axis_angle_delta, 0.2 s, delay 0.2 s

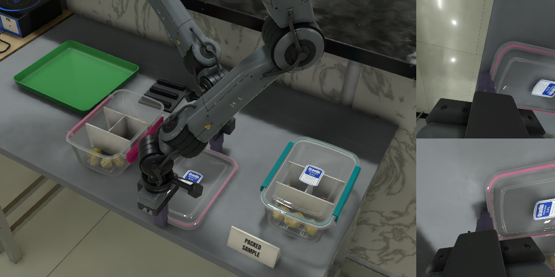R -59 70 814, -1 0 -100, 91 42 -1, 0. L 186 185 814, 1 0 -100, -90 -43 -1, 0. Base. Camera 542 855 1778, -43 -59 -69, -81 59 1

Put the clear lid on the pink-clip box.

right position: 0.3 0.2 4.5; rotation: 0.44 -0.90 0.04 0.4
left position: -0.4 -0.1 4.5; rotation: -0.31 0.95 -0.09 0.4
